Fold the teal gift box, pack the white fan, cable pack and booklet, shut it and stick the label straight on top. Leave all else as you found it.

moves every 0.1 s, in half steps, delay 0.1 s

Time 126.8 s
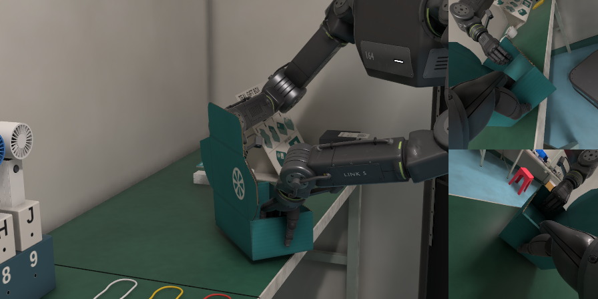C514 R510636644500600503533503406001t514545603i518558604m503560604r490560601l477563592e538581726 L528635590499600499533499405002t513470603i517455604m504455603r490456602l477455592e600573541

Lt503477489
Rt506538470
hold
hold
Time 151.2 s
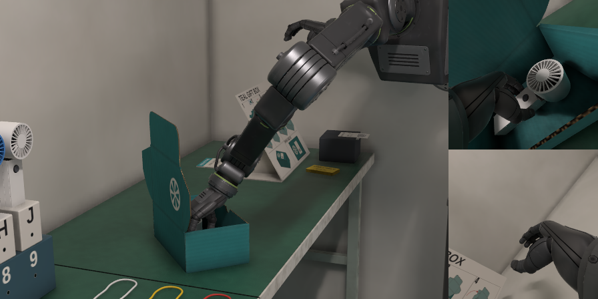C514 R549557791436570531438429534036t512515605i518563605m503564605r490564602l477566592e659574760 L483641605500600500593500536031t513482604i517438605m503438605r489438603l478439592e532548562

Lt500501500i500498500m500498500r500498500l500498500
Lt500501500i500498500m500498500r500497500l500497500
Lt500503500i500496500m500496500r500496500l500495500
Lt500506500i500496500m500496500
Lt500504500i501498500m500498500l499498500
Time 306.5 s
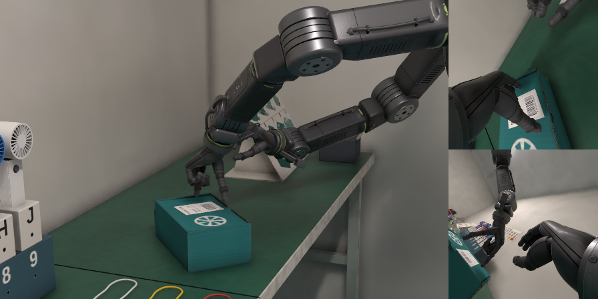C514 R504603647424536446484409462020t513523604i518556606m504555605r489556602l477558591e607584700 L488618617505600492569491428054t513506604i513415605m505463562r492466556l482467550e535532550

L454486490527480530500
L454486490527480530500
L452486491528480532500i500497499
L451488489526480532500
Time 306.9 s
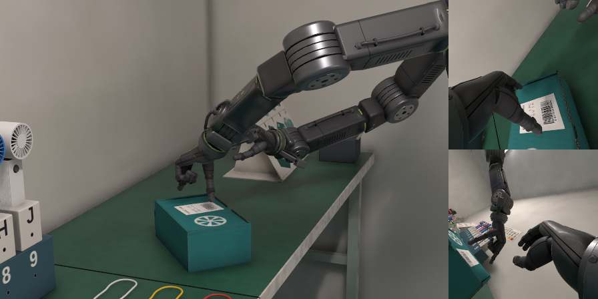C514 R504603647424536446484409462020t513523604i518556606m504555605r489556602l477558591e606584700 L480617616489599505576511436055t512507604i512417606m505463562r492466556l482467550e537537543

L451488489526480532500
L451488487526478532500
L452490487525478530500
L466494489519484524500
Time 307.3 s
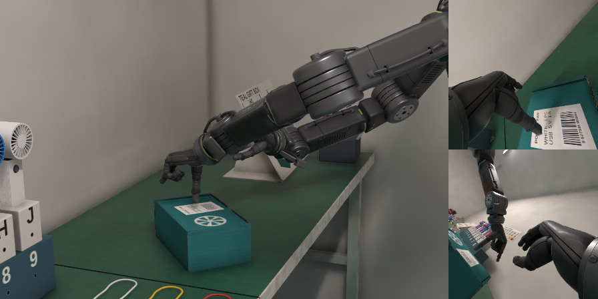C514 R504603647424536446484409462020t513523604i518556606m504555605r489556602l477558591e606584700 L472614615472595517579533448055t512507604i512416605m505463562r492466556l482467550e541549539

hold
hold
hold
hold
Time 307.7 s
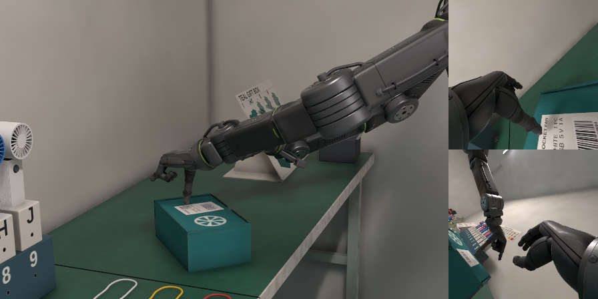C514 R504603647424536446484409462020t513523604i518556606m504555605r489556602l477558591e606584700 L468614614464591521579542454055t512507604i512416605m505463562r492466556l482467550e545556538

L502498499
L504498501
L518502513e498500507
L533504528
L545506541
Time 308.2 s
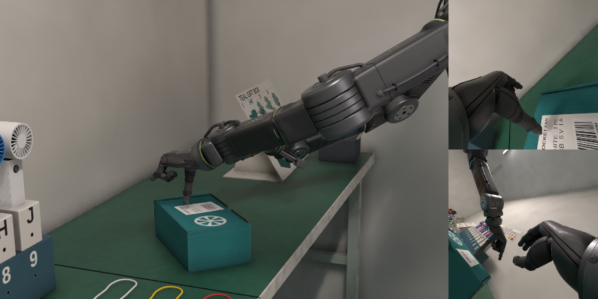C514 R504603647424536446484409462020t513523604i518556606m504555605r489556602l477558591e606584700 L468614614463591521578542455055t512507604i512416605m505463562r492466556l482467550e545557538

L551508546
L553510547
L550510544
L542512532
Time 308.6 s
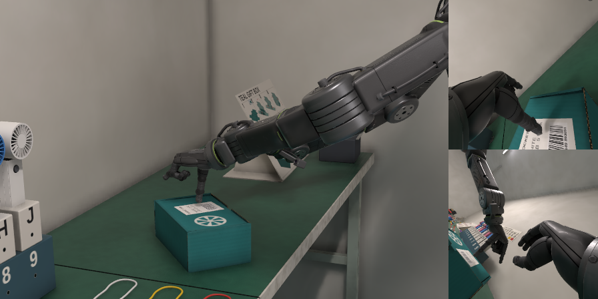C514 R504603647424536446484409462020t513523604i518556606m504555605r489556602l477558591e606584700 L475615621463591521578542455055t512507604i512416605m505463562r492466556l482467550e546559540

L530512516
L520510503
L513506496
L509502493
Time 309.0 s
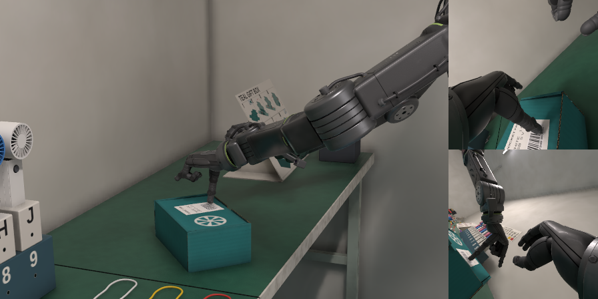C514 R504603647424536446484409462020t513523604i518556606m504555605r489556602l477558591e606584700 L481618625463591521578542455055t512507604i512416605m505463562r492466556l482467550e547562541

L508500491
L506500492
L506500492
hold
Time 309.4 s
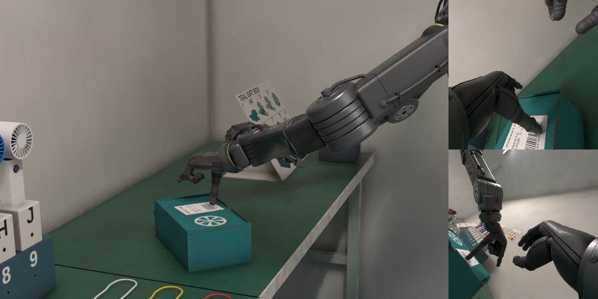C514 R504603647424536446484409462020t513523604i518556606m504555605r489556602l477558591e606584700 L482618624463591521578542455055t512507604i512416605m505463562r492466556l482467550e547562540

Lt500501500
hold
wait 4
Lt500502499
hold
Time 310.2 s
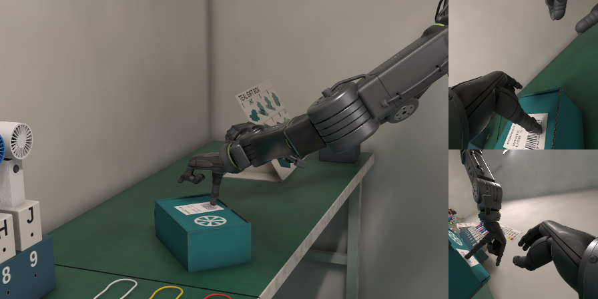C514 R504603647424536446484409462020t513523604i518556606m504555605r489556602l477558591e606584700 L482618623463591521578542455055t513507604i512416605m505463562r492466556l482467550e548562539

hold
L502500499
L502502499
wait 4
L503502497t500501499
L507502488
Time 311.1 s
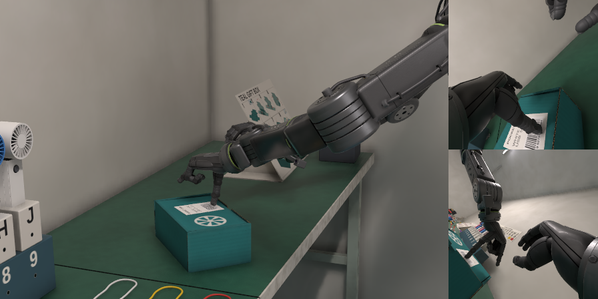C514 R504603647424536446484409462020t513523604i518556606m504555605r489556602l477558591e606584700 L482618623464591521579542455055t513507604i512415605m505463562r492466556l482467550e548562539

L512502478t500500499
L515502471t499500500
L512500469t499499501
L496500470t499498501
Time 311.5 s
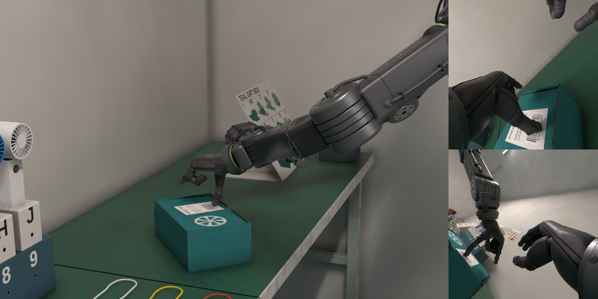C514 R504603647424536446484409462020t513523604i518556606m504555605r489556602l477558591e606584700 L483618621464591521579542455053t514505603i512415605m505463562r492466556l482467550e549562536

L475500472
L461502472t498500500
L454502472501498502500t498501499
L452502472
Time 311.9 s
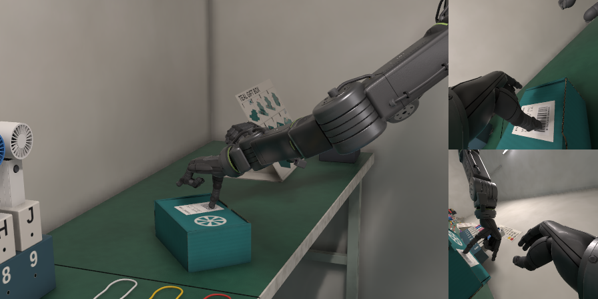C514 R504603647424536446484409462020t513523604i518556606m504555605r489556602l477558591e606584700 L481618616464591521579542455051t515503605i512415605m505463562r492466556l482467550e549561534

L452502472t496500500
L452502472t496500500
L455502480t495500500
L457502502
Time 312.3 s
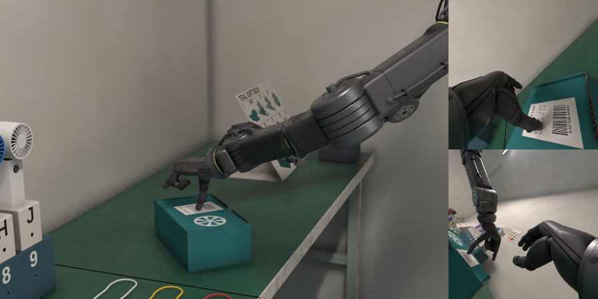C514 R504603647424536446484409462020t513523604i518556606m504555605r489556602l477558591e606584700 L474618612464591521579542455051t515503604i512415605m505463562r492466556l482467550e548560535

L469502523
L495504533t495499500
L518504532
L535504529
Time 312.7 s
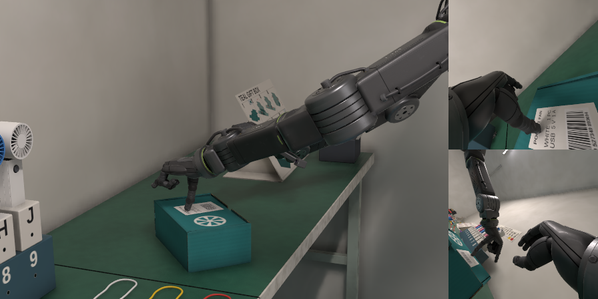C514 R504603647424536446484409462020t513523604i518556606m504555605r489556602l477558591e606584700 L469618614464591521579542455054t510506603i512415605m505463562r492466556l482467550e546559539

L546502529t504498501
L549500527t507501500
L551500527t507502500
L549500527t507503500
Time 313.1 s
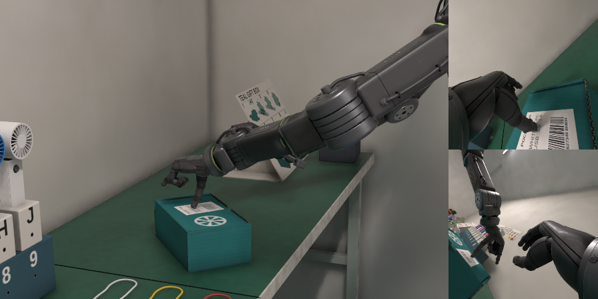C514 R504603647424536446484409462020t513523604i518556606m504555605r489556602l477558591e606584700 L475618618463591521579542455049t508501604i512415605m505463562r492466556l482467550e547561539

L542502530t505501500
L521500538t503501500
L496500538t500503500
L477502521
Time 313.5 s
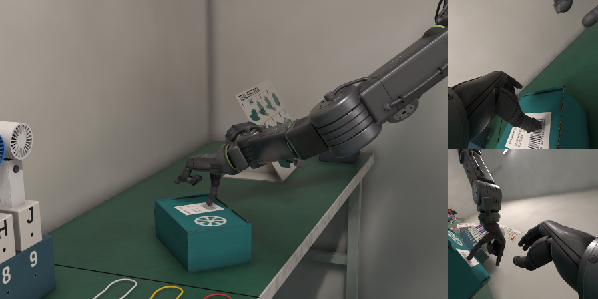C514 R504603647424536446484409462020t513523604i518556606m504555605r489556602l477558591e606584700 L481618623463590521579543455051t515503604i512415605m505463562r492466556l482467550e549564539

L463502502t499503499
L456502486t500499500
L452502478t499495501
L451502473t498495501
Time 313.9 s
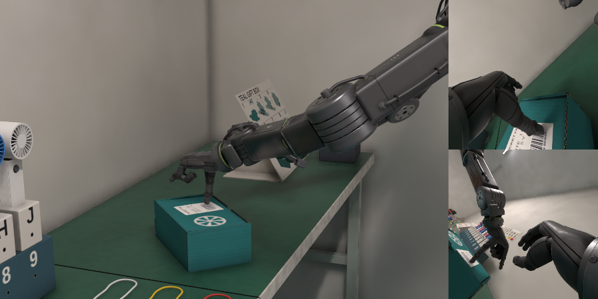C514 R504603647424536446484409462020t513523604i518556606m504555605r489556602l477558591e606584700 L477618625464591521579542455057t515509603i512415605m505463562r492466556l482467550e547563543

L450502471t497495501
L450502471t496496500
L457502473t495498500
L469502480
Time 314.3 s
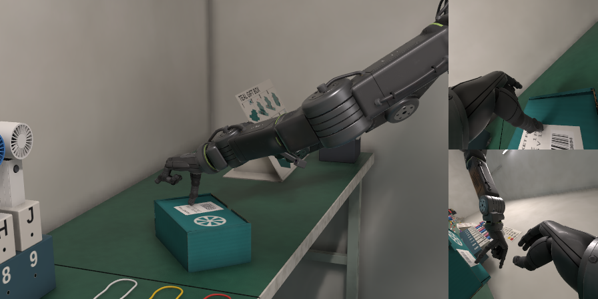C514 R504603647424536446484409462020t513523604i518556606m504555605r489556602l477558591e606584700 L469618621464591521579542455053t516505604i512415605m505463562r492466556l482467550e545561545

Lt494499500
hold
hold
hold
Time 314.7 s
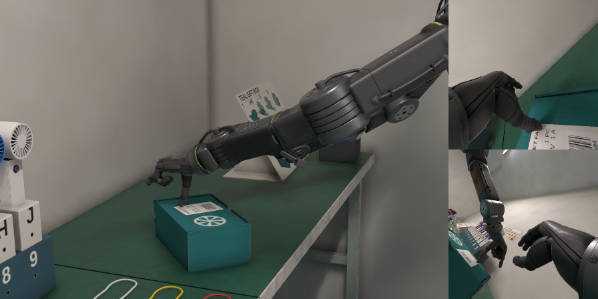C514 R504603647424536446484409462020t513523604i518556606m504555605r489556602l477558591e606584700 L465618619464591521579542456051t514503604i512415605m505463562r492466556l482467550e545560545

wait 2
Rt500497500i500503500m500504500r500503500l500503500 L505478494501502502500t495500499
Rt500491500i500508500m500509500r500509500l500508500 L516458489
Rt500486500i500513500m500514500r500514500l500514500 L537446477501498502500t499502500
Rt500483500i500516500m500516500r500515500l500514500 L562450461501492502500t502504501
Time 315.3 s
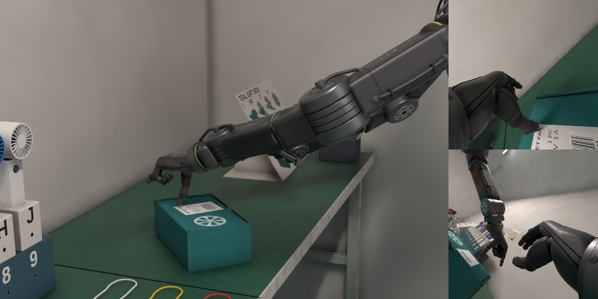C514 R504603647424536446484409462027t512520605i518559606m504559605r489560602l477561592e606584700 L466616618463591521579542455051t509503603i512415605m505463562r492466556l482467550e545559543

Rr500512500 L585460449501488504500t503504501e531492414
L599470438501486504500
Rl500502499 L606474434501484504500t502501500
L610478433501482502500
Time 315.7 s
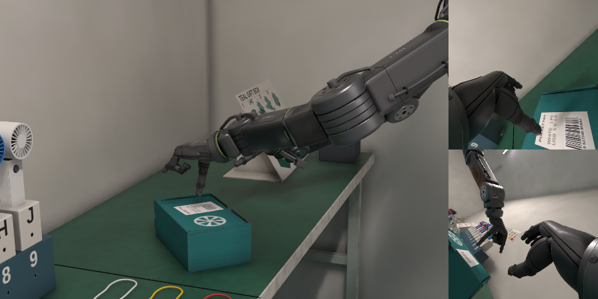C514 R504603647424536446484409462058t512504605i518575606m504575605r489576602l477576592e606583700 L477609611461590519580544460055t512507604i512415605m505463562r492466556l482467550e549558530

L610478433501482502500
L609478431501482502500e550490427
L611478431501482504500e549484432
L611478431501480504500
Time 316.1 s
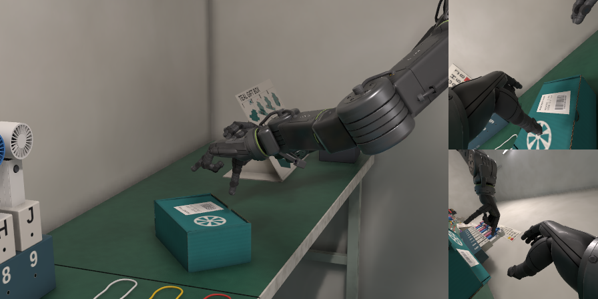C514 R504603647424536446484409462060t512503605i518575606m504575605r489576602l477577591e606583700 L494605601458589516583545468056t513508604i512415605m505463562r492466556l482467550e558557517

L612480433501480502500
L606482436502482501500
L578486455
L544492473500492500500
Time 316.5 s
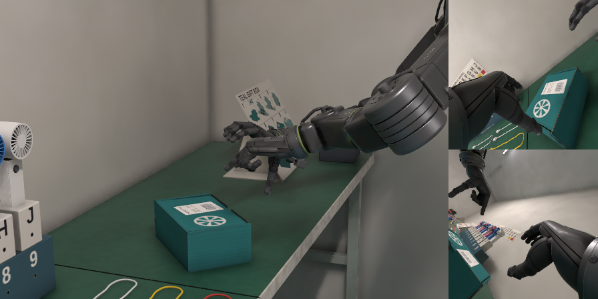C514 R504603647424536446484409462060t512503605i518575606m504575605r489576602l476577591e606583700 L511602590454588512585547477056t513508604i512415605m505463562r492466556l482467550e566555507

hold
hold
hold
L504498501
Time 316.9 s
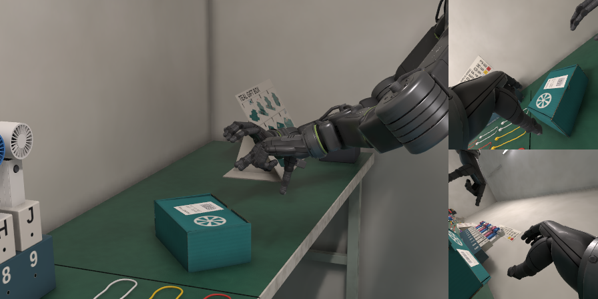C514 R504603647424536446484409462060t512503605i518575606m504575605r489576602l476577591e606583700 L516601586454588511586547480056t513508604i512415605m505463562r492466556l482467550e569554504

hold
hold
hold
R504498501 L502500501
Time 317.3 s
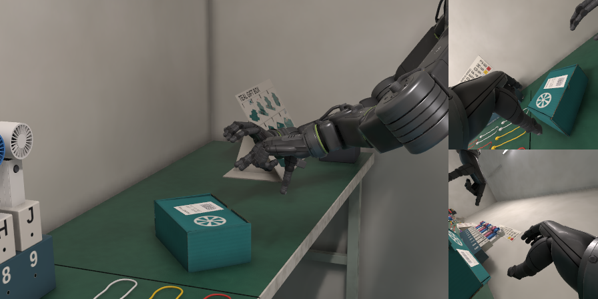C514 R504603647424536446484409462060t512503605i518575606m504575605r489576602l476577591e606583700 L516601586454588511586547480056t513508604i512415605m505463562r492466556l482467550e569554504

hold
hold
R502498501
L502498501
hold
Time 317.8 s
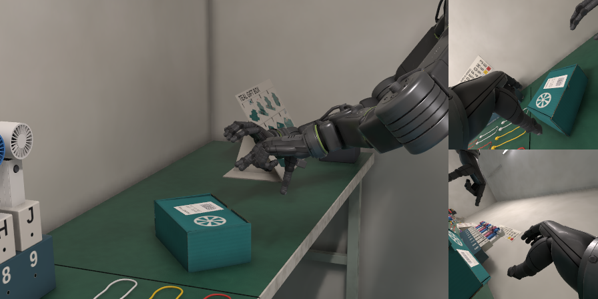C514 R504603647424536446484409462060t512503605i518575606m504575605r489576602l476577591e607583700 L516601586454588511586547480056t513508604i512415605m505463562r492466556l482467550e569554504

hold
hold
hold
hold
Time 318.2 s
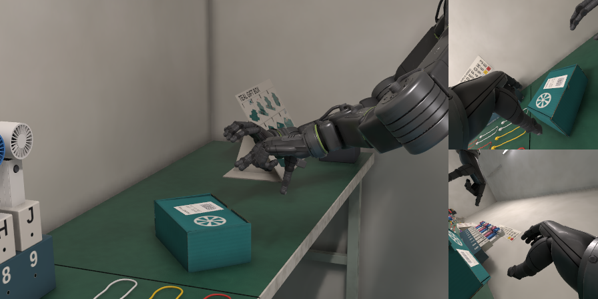C514 R504603647424536446484409462060t512503605i518575606m504575605r489576602l476577591e606583700 L516601587454588511586547480056t513508604i512415605m505463562r492466556l482467550e569554504

hold
hold
hold
hold
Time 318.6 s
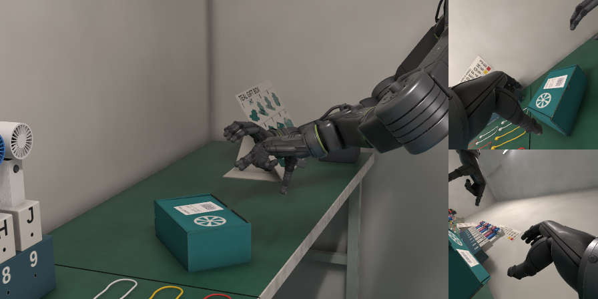C514 R504603647424536446484409462060t512503605i518575606m504575605r489576602l476577591e606583700 L516601587454588511586547480056t513508604i512415605m505463562r492466556l482467550e569554504

done
